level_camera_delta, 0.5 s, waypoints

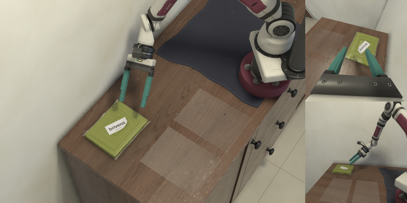R -91 1319 837, -23 64 -73, -93 7 35, 60. Camera 1415, -2 85 53, 100 2 0

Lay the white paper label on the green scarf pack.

done
